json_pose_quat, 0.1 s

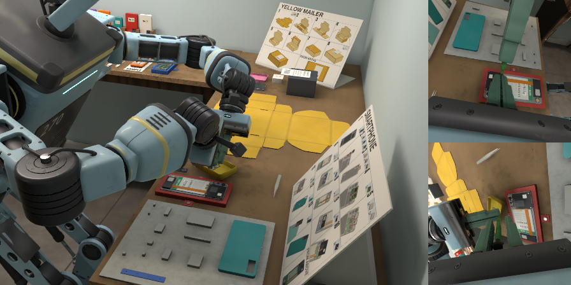R 526 -28 134, 5 66 -75, -6 -75 -66, 22. L 528 16 102, -5 -72 -70, -100 6 0, 1. Base. Camera 728 -940 676, -19 86 -48, 97 24 4
{"right": {"position": [0.526, -0.028, 0.134], "rotation": [0.354, -0.934, 0.035, -0.012], "gripper": 0.022}, "left": {"position": [0.528, 0.016, 0.102], "rotation": [0.285, 0.631, -0.671, 0.266], "gripper": 0.001}, "base": [0.000, 0.000, 0.000]}

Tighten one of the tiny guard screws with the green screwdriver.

{"right": {"position": [0.526, -0.018, 0.124], "rotation": [0.350, -0.936, 0.035, -0.011]}, "left": {"rotation": [0.286, 0.632, -0.670, 0.266], "gripper": 0.000}}
